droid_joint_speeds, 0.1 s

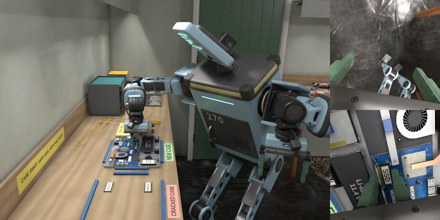R joints 100 73 -81 133 79 -87 11, 371 -311 25, 0 -1 -100, 76 -65 0, 25. L joints 137 90 -92 135 -80 100 -106, 333 389 153, 0 0 -100, 47 -88 0, 110. Torso joints 364. Base. Camera 1143 752 591, -64 -71 -28, -75 66 1

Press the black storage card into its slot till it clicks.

[0.05, 0.02, 0.06, 0.00, 0.08, -0.06, -0.03, 0.67, 0.00, 0.00, 0.00, 0.00, 0.00, 0.00, 0.00, 0.00, 0.000, 0.000, 0.000, 0.00]
